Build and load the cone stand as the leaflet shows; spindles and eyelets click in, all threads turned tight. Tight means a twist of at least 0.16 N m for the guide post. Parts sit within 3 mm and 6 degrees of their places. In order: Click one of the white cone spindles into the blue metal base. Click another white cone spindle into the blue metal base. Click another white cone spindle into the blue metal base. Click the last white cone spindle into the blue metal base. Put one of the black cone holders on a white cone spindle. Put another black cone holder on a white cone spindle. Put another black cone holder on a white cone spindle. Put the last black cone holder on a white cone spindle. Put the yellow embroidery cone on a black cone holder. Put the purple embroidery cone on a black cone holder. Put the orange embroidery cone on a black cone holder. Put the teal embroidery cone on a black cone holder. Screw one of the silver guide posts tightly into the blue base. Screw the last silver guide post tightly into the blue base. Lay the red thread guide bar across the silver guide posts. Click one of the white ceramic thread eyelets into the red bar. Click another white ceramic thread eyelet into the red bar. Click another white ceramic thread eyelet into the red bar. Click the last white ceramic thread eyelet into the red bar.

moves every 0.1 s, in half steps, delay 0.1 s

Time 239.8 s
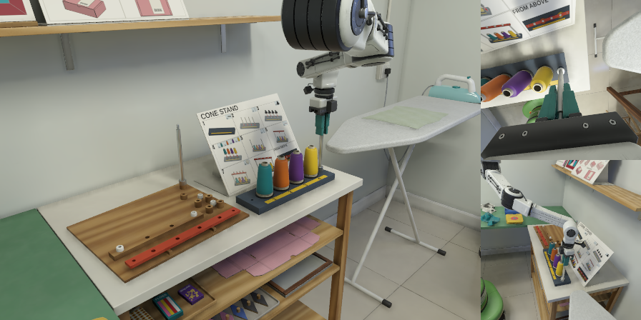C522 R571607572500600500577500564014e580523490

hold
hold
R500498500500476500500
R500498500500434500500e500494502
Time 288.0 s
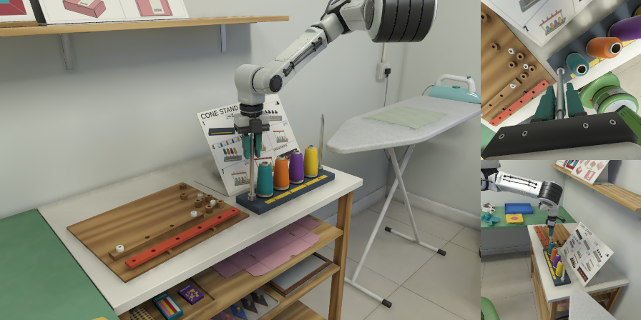C522 R508606517500600500588500547024e577503543

R500500500500392500500
R500498500500392500500
R500500500500392500500
R500498500500398500500
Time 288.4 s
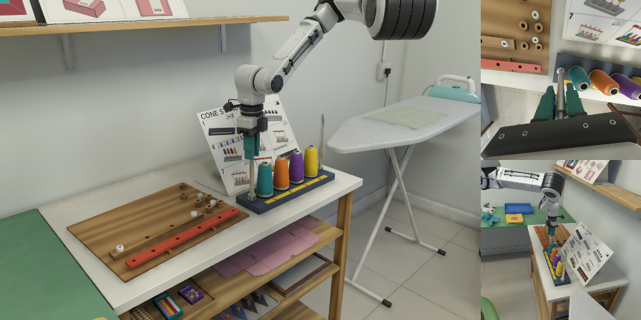C522 R508606517500600500530500595024e571495543

R500498500500434500500
R500498500500472500500
hold
R502500500500500500476
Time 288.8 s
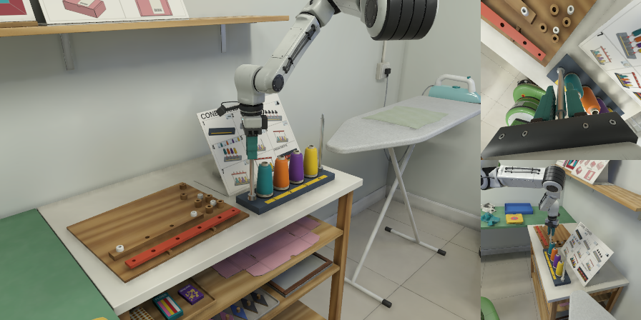C522 R508606517500600500491500600024e569492542

hold
hold
hold
hold
hold
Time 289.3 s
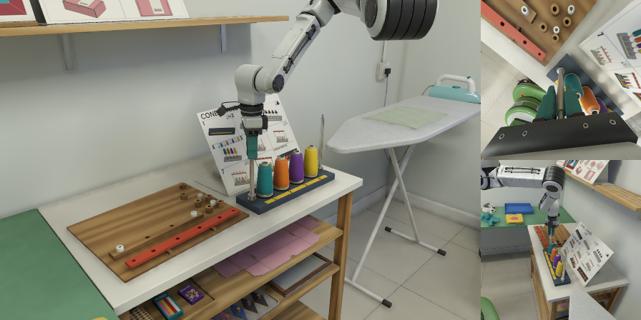C522 R508606517500600500490500600015e569492542

hold
hold
R500500500500508500500
R500500500500544500500
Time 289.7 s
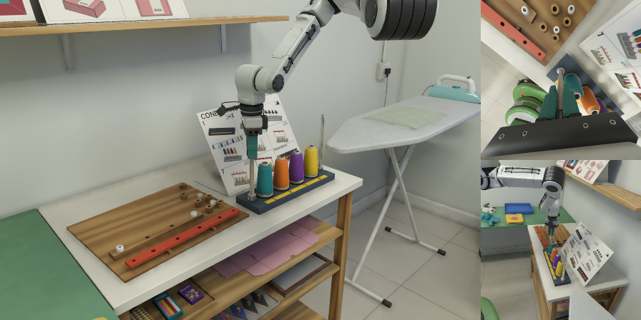C522 R508606517500600500492500600014e569492542

R500500500500584500500
R500500500500606500500e522536504
R500500500500612500500
R500500500500612500500
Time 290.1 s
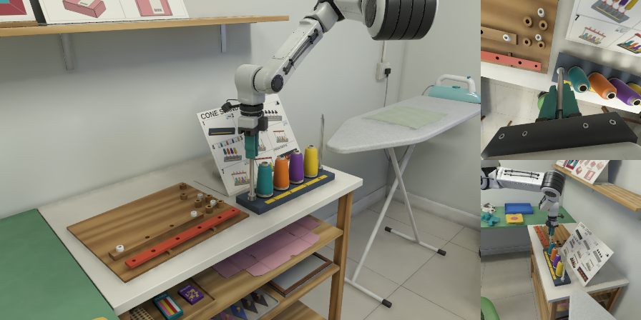C522 R508606517500600500556500583014e574499543

R500500500500612500500
R500500500500612500500
R500500500500612500500e526538500
R500500500500612500500
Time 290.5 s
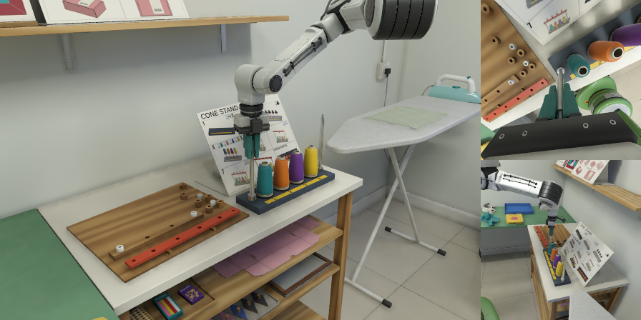C522 R508606517500600500599500517014e579508543

R500500500500612500500
R500500500500612500500
R502500500500612500500
R502500500500610500500
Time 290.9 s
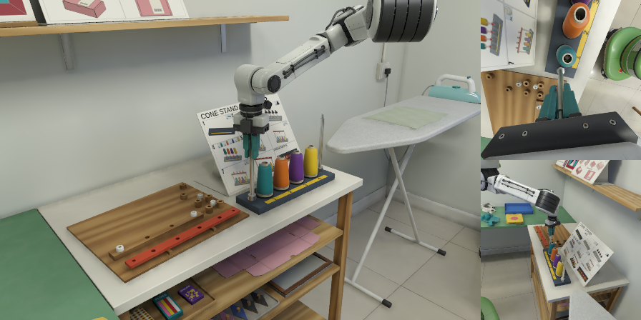C522 R507606517500600500581500441014e584518542

R502500500500610500500e520542490
R502500500500612500500
R502500500500612500500
R502500500500612500500
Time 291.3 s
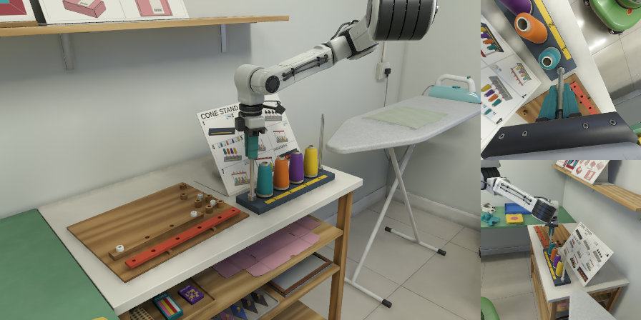C522 R507606517500600500515500401014e588528540

R502500500500612500500e516550482
R502500500500612500500
R502500498500610500500
R502500498500610500500e512554476
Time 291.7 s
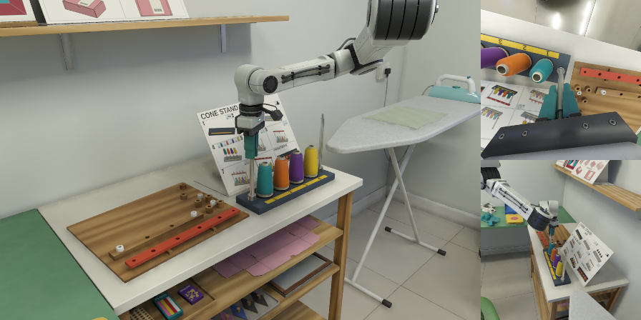C522 R507606517500600500440500420014e591539535

R502500498500612500500
R502500498500612500500
R502500498500612500500e506556468
R502500498500610500500
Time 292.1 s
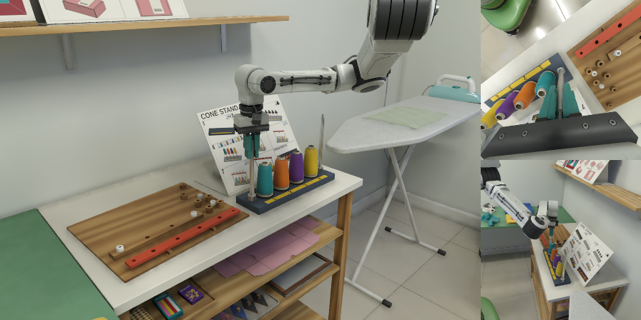C522 R508606517500600500401500487013e592550529

R500500498500610500500e502538476
R500500498500612500500e500526482
R500500498500604500500
R500500498500566500500
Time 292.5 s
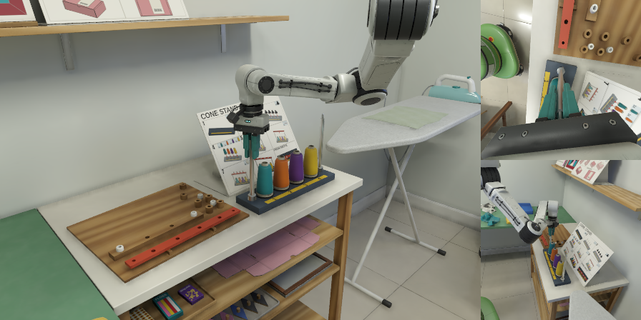C522 R508606517500600500415500553013e593556526

R500500498500526500500
hold
hold
R500500498500500500510
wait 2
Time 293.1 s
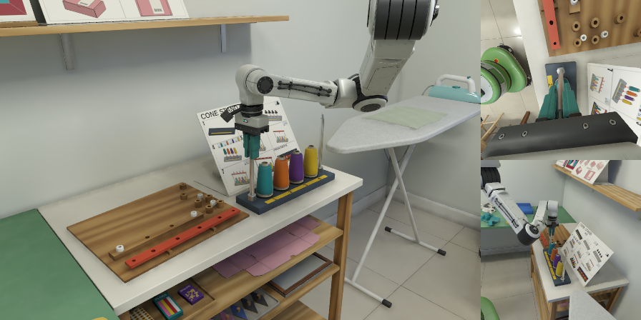C522 R508606517500600500428500569013e592560523

hold
hold
hold
R500498502500492500500e500490508
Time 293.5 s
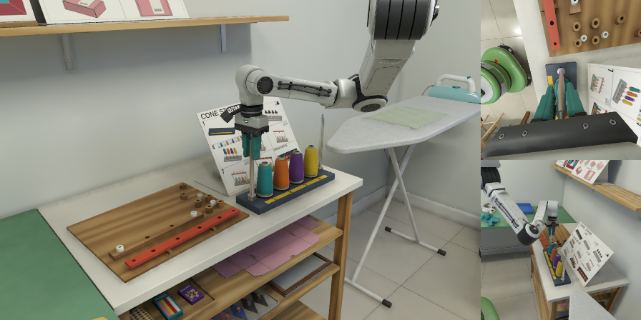C522 R508606517500600500428500569023e592560523

R500498502500456500500e502470522
R500500500500416500500
R500500500500394500500e501442538
R500500498500388500500
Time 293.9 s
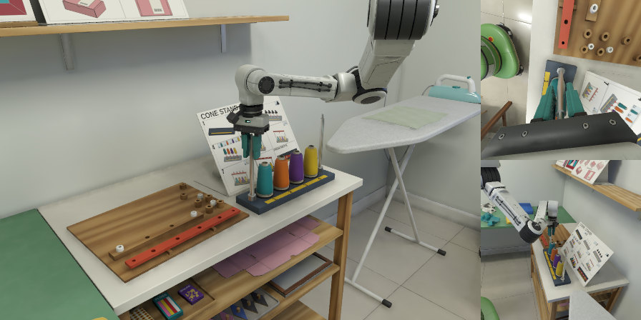C522 R508606517500600500404500527023e592552528

R500498500500388500500e497440536
R502498500500388500500
R502498500500388500500e494442528
R500498498498388500500
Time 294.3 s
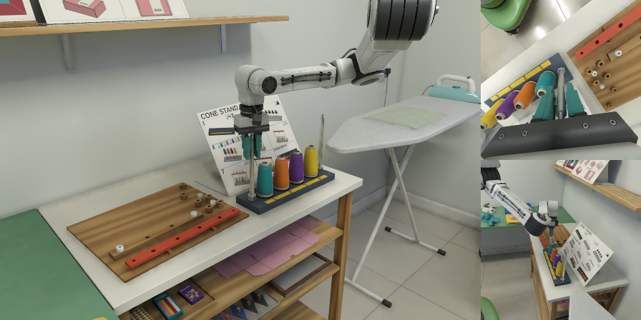C522 R508606517500600500414500449023e591540535

R500500500498390500500
R500500500500390500500e486444522
R500498500500388500500
R500498500500388500500
